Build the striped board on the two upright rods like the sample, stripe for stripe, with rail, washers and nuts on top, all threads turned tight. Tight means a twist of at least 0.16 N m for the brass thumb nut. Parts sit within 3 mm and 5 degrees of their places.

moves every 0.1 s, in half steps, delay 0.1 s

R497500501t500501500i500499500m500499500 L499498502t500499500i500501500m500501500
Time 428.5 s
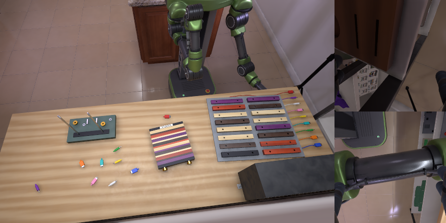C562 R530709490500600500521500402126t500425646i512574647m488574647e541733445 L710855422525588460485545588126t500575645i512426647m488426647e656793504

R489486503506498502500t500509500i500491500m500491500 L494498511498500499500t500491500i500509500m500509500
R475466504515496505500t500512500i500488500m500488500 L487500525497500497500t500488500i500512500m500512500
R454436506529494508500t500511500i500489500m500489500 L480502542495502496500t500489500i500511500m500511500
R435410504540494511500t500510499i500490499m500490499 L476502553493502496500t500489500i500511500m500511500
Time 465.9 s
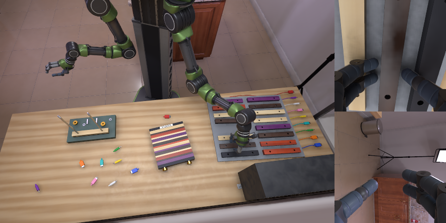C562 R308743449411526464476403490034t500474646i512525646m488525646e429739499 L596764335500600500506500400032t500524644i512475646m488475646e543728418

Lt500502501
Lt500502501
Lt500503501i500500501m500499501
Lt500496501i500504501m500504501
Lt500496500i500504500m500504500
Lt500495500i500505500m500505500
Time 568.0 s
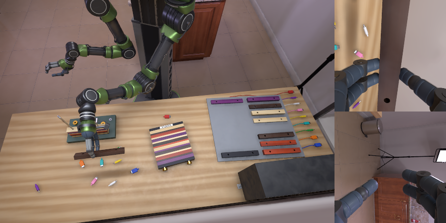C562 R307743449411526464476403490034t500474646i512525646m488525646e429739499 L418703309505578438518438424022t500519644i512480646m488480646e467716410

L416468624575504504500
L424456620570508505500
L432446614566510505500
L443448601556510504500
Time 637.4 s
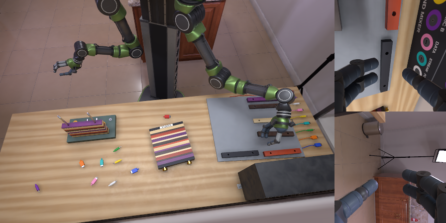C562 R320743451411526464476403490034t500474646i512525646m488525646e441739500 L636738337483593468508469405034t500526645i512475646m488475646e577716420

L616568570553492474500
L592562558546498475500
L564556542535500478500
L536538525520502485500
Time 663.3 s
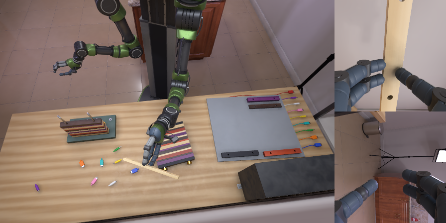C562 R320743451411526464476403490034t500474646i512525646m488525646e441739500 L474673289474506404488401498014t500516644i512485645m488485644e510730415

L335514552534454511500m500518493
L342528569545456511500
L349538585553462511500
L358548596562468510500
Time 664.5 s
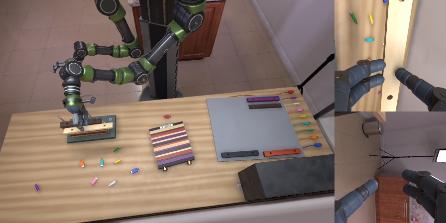C562 R320743451411526464476403490034t500474646i512525646m488525646e441739500 L405692334508587450513450414014t500516644i512485645m488485644e459700416

L451498566534504505500
L475498536518502504500
hold
hold
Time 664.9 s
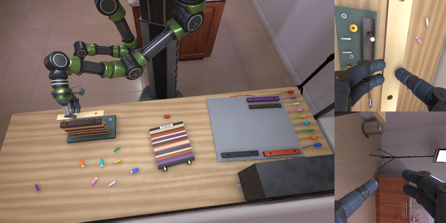C562 R319743451411526464476403490034t500474646i512525646m488525646e441739500 L394692348504596473512473405014t500516644i512485645m488485644e453691416

hold
hold
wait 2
L506498500
hold
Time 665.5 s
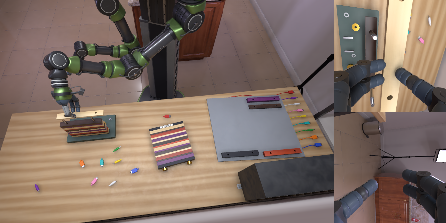C562 R320743451411526464476403490034t500474646i512525646m488525646e441739500 L394692348503596474512474404014t500516644i512485645m488485644e453690416

hold
L506498502
hold
hold
L482504511498500499500
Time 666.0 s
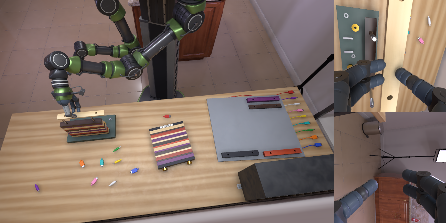C562 R320743451411526464476403490034t500474646i512525646m488525646e441739500 L394692348503596474512474404014t500516644i512485645m488485644e453691416

L458508518494500500500
L437514525490500499500
L432516528488502498500
L446520524490500499500
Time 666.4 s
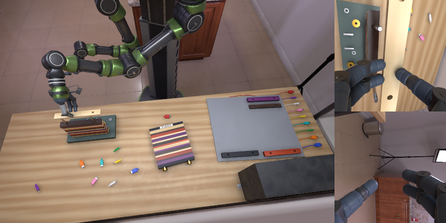C562 R320743451411526464476403490034t500474646i512525646m488525646e441739500 L388694350504596471512471405014t500516644i512485645m488485644e450689418

L465522516
L487526508497500501500
L497526503
L501526503t500471483i500518493m500517493
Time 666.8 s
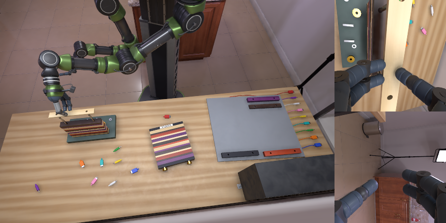C562 R319743451411526464476403490034t500474646i512525646m488525646e441739500 L380698353505594467511467406014t500516644i512485645m488485644e447686421

L503526503
L503526503
L503524503
L504516501
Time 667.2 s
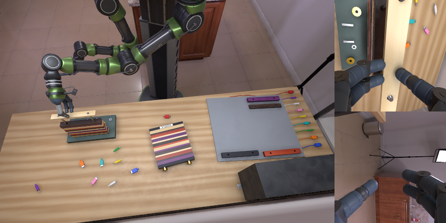C562 R320743451411526464476403490034t500474646i512525646m488525646e441739500 L380703353504594467511467406014t500516644i512485645m488485644e449689422

L504508501
hold
hold
hold
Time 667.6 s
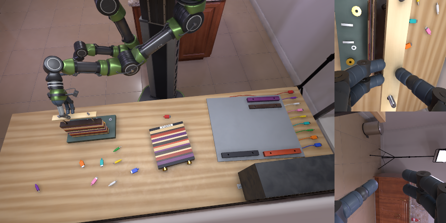C562 R320743451411526464476403490034t500474646i512525646m488525646e441739500 L380705353504594467511467406014t500516644i512485645m488485644e449690422

L503508499506500500500
L503520497512500502500
L503540497512500502500
L503556499
L504562501
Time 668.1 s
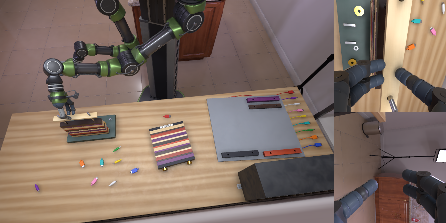C562 R320743451411526464476403490034t500474646i512525646m488525646e441739500 L380708352504596472511471405014t500516644i512485645m488485644e449690421

L504556501
L504542501
L504532501
L504518501
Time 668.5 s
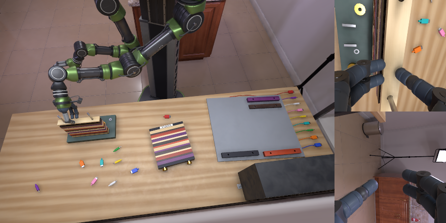C562 R320743451411526464476403490034t500474646i512525646m488525646e441739500 L380719352504596473511473404014t500516644i512485645m488485644e451694421

hold
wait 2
Lt500485493i500510497m500509497
Lt500499500i500501500m500501500
Lt500502500i500499500m500499500
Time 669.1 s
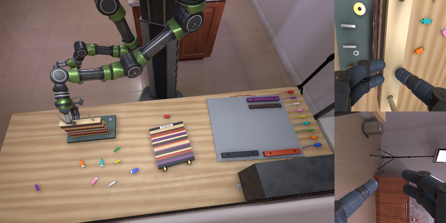C562 R320743451411526464476403490034t500474646i512525646m488525646e441739500 L380721352504596473511472405014t500516644i512485645m488485645e452694422

Lt500503500i500497500m500497500
Lt500504500i500496500m500496500
Lt500507501i500494501m500494501
L502500501t500508501i500494501m500494501
Lt500508501i500495501m500495501
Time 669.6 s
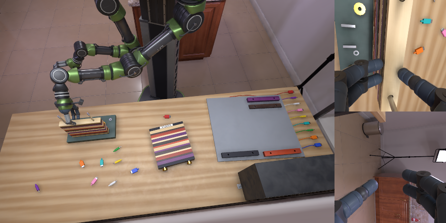C562 R320743451411526464476403490034t500474646i512525646m488525646e441739500 L380721352504596473511472405022t500520644i512481645m488481645e452694422

Lt500507501m500497501
Lt500502501m500498501
L504478501506500502500t500499500
L504446499520500503500i500499500
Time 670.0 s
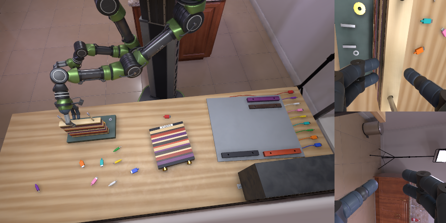C562 R320743451411526464476403490034t500474646i512525646m488525646e441739500 L380721352504596473511473404035t500528646i512476646m488476646e452694422

L504404499528500503500
L504368499532500500500
L509364505507500492500
L520386511463498479500
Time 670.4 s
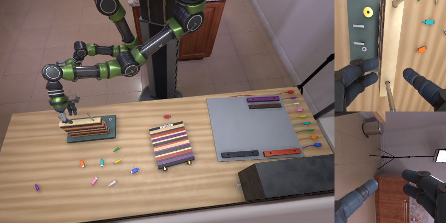C562 R320743451411526464476403490034t500474646i512525646m488525646e441739500 L380708352503599486512486402034t500527645i512475646m488475647e449684417

L540414518421494471500
L563426519398492470500
L595426513391488472500
L627424505393486475500
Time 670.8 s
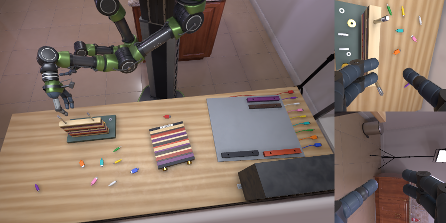C562 R319743451411526464476403490034t500474646i512525646m488525646e442739500 L386690353516588455510453412034t500527645i512475646m488475647e447688424

L654426495398486476500
L670434483408488478500
L677444475421490478500
L680454465434492478500
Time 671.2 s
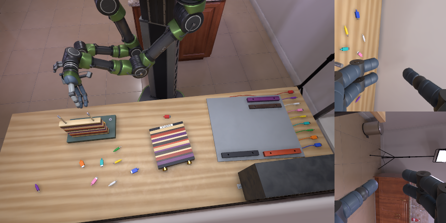C562 R320743451411526464476403490034t500474646i512525646m488525646e441739500 L409677351530545416506411454034t500526645i512475646m488475647e461712433

L682464460446496480500
L682472453456500481500
L684480448464502482500
L685488446472506482500
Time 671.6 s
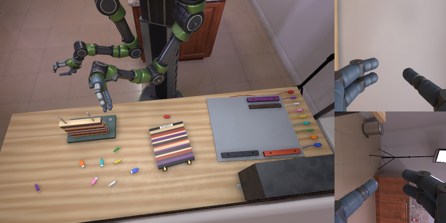C562 R320743451411526464476403490034t500474646i512525646m488525646e441739500 L440669344535511407496401487034t500526645i512475646m488475647e484729434

L683496445480510485500
L682502447485512487500
L683510450492516491500
L683518456497520495500
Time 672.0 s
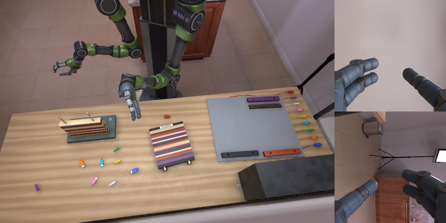C562 R320743451411526464476403490034t500474646i512525646m488525646e441739500 L471668334530495405486401501034t500526645i512475646m488475647e506737438

L685524463502524501500
L685530471507526504500
L684536479509528509500
L683542489512528515500
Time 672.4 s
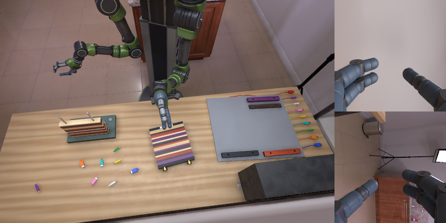C562 R320743451411526464476403490034t500474646i512525646m488525646e441739500 L503672326517495402485401503034t500526645i512475646m488475647e521741447

L685548496513528519500
L684552505516528522500
L683556508516526522500
L681562512518524521500
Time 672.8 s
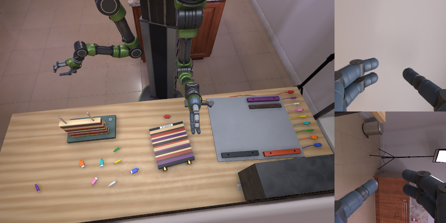C562 R320743451411526464476403490034t500474646i512525646m488525646e441739500 L537681325497504400497400496034t500526645i512475646m488475647e526741453

L678568511521520520500
L676572510523516518500
L673576507528510516500
L671580507532508513500
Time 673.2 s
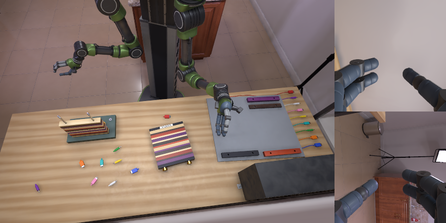C562 R320743451411526464476403490034t500474646i512525646m488525646e441739500 L564692326484514402506401485034t500526645i512475646m488475647e531741448

L666586503537504510500
L662590501541502510500
L659594498546500507500
L656598495551500504500
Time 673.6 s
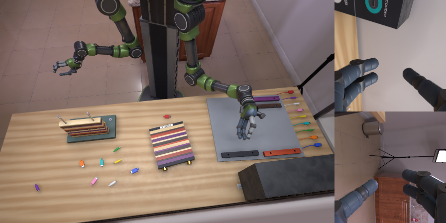C562 R320743451411526464476403490034t500474646i512525646m488525646e441739500 L593707327478532408512407465034t500526645i512475646m488475647e544738439

L652602494558498503500
L646604492567496501500
L642606491578494494500
L637608489590494488500
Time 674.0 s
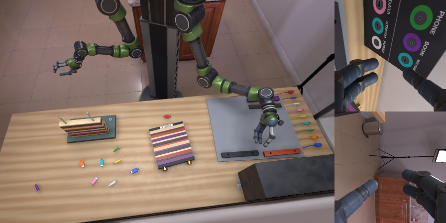C562 R320743451411526464476403490034t500474646i512525646m488525646e441739500 L619726325477559423515424437034t500526645i512475646m488475647e563729430

L621600490597496480500
L597582493602498471500
L567562495591502467500
L539544496572506467500
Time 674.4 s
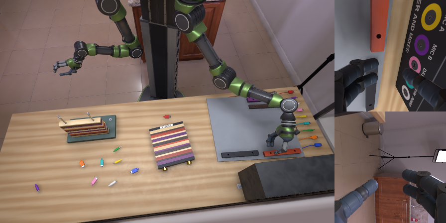C562 R320743451411526464476403490034t500474646i512525646m488525646e441739500 L642745325485593465512467406034t500526645i512475646m488475647e581709414

L518530497547506473500
L504514499525504483500
hold
hold
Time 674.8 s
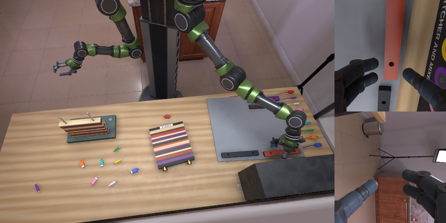C562 R320743451411526464476403490034t500474646i512525646m488525646e441739500 L647752325499600499507499400034t500526645i512475646m488475647e584696403

L499498502
hold
B500501500
B496508500
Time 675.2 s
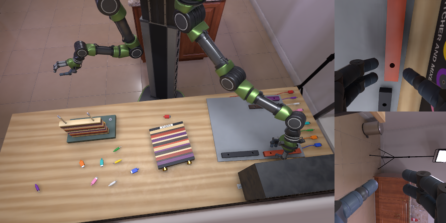C562 R320743451411526464476403490034t500474646i512525646m488525646e441739500 L648752325500600500506500400034t500526645i512475646m488475647e584696402

B491519500
B488526500
L509504503499500502500 B490522500
L506504502
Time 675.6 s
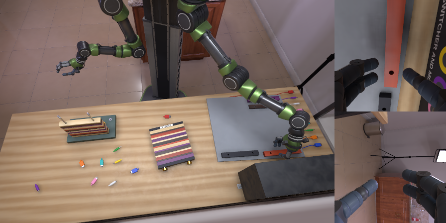C562 R326744452411526464476404490034t500474646i512525646m488525646e449739501 L654751325501600500506500400034t500526645i512475646m488475647e591696403

hold
hold
hold
hold
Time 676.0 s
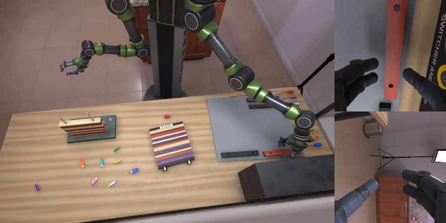C562 R330743452411526464476403490034t500474646i512525646m488525646e451739501 L658752326500600500506500400034t500526645i512475646m488475647e593697403

hold
hold
hold
hold
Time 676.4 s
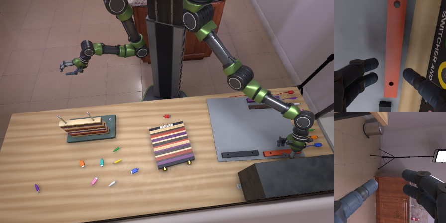C562 R330743452410526464476403490034t500474646i512525646m488525646e451739502 L658753326500600500506500400034t500526645i512475646m488475647e594696403

hold
hold
hold
L500512500500498500500
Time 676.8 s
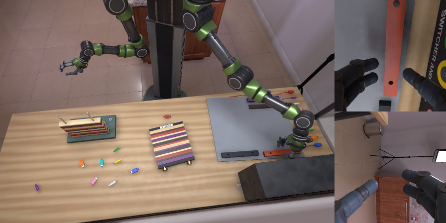C562 R330743452411526464476403490034t500474646i512525646m488525646e451739501 L657752326500600500506500400034t500526645i512475646m488475647e594696403

L499524497500496500500
L497530495500494500500
L497528495500494500500
L499528497
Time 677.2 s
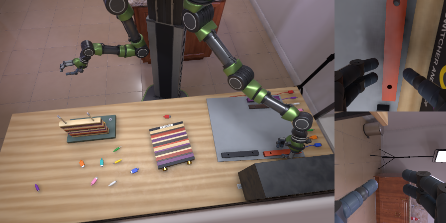C562 R330743452411526464476403490034t500474646i512525646m488525646e451739501 L657756325500600500508500400034t500526645i512475646m488475647e594695403

L500528500
L499528502
L499524504
L497516503
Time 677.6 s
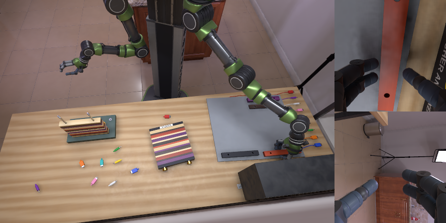C562 R330743452411526464476403490034t500474646i512525646m488525646e451739501 L658761324500600500510500400034t500526645i512475646m488475647e594693402

hold
hold
hold
hold
hold
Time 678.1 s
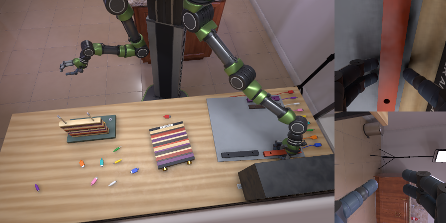C562 R330743452411526464476403490034t500474646i512525646m488525646e451739501 L657763324500600500510500400034t500526645i512475646m488475647e595693401

hold
L497496503
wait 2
L497496503
hold
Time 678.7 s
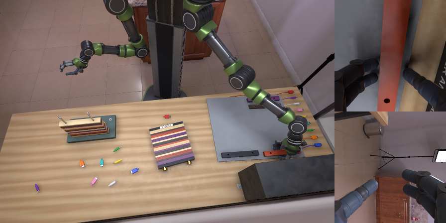C562 R330743452411526464476403490034t500474646i512525646m488525646e451739501 L657763324500600500510500400034t500526645i512475646m488475647e594693402

hold
L497474503
L497450503
L499434504
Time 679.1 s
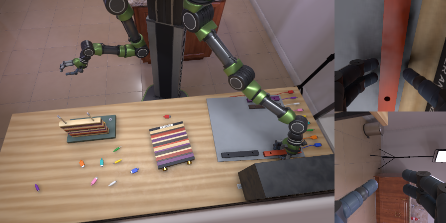C562 R330743452411526464476403490034t500474646i512525646m488525646e451739501 L657761325500600500510500400034t500526645i512475646m488475647e594694402

L499438504
L499456504
hold
hold
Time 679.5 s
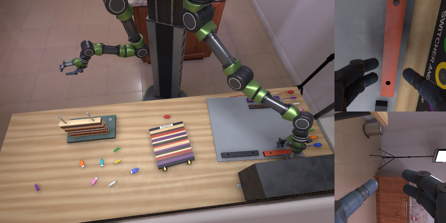C562 R330743452411526464476403490034t500474646i512525646m488525646e451739501 L657752325500600500510500400034t500526645i512475646m488475647e593696403

hold
L499510502
L500522500
L500530500
L500530500
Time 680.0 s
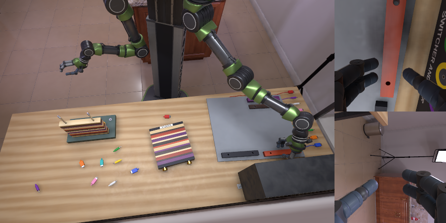C562 R330743452411526464476403490034t500474646i512525646m488525646e451739501 L657754325500600500510500400034t500526645i512475646m488475647e593695402

L499530502
L499528502
L499526504
L499524504
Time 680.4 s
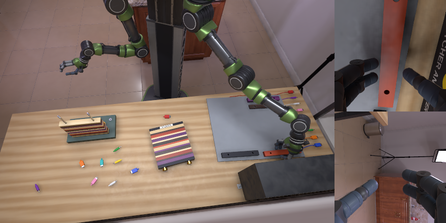C562 R330743452411526464476403490034t500474646i512525646m488525646e451739501 L657759324500600500510500400034t500526645i512475646m488475647e594694402

L499516502
hold
hold
hold
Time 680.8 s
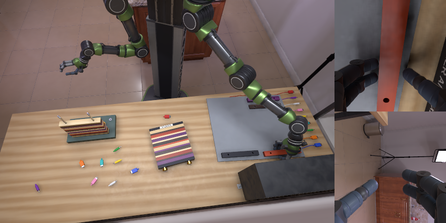C562 R330743452411526464476403490034t500474646i512525646m488525646e451739501 L657763324500600500510500400034t500526645i512475646m488475647e595692401

hold
L499474504
L499452504
L499436504
L497438503
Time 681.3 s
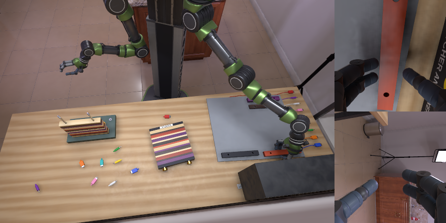C562 R330743452411526464476403490034t500474646i512525646m488525646e451739501 L657759324500600500510500400034t500526645i512475646m488475647e594693402

L497456503
hold
hold
hold
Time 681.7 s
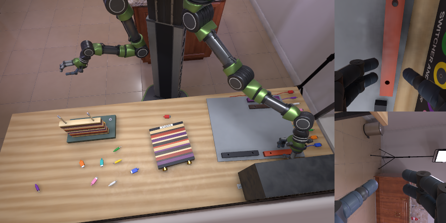C562 R330743452411526464476403490034t500474646i512525646m488525646e451739501 L657752324500600500510500400034t500526645i512475646m488475647e594695402

hold
L499510504
L499522504
L499530504
L499530504
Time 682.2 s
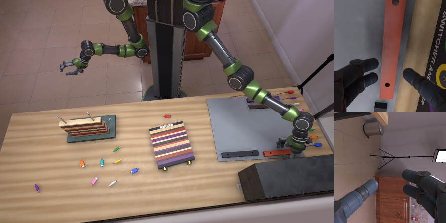C562 R330743452411526464476403490034t500474646i512525646m488525646e451739501 L657755324500600500510500400034t500526645i512475646m488475647e594695402

L499528504
L499526504
L499526504
L499524502
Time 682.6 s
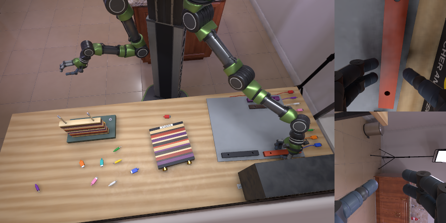C562 R330743452411526464476403490034t500474646i512525646m488525646e451739501 L657760324500600500510500400034t500526645i512475646m488475647e594694402

L499516502
hold
hold
hold
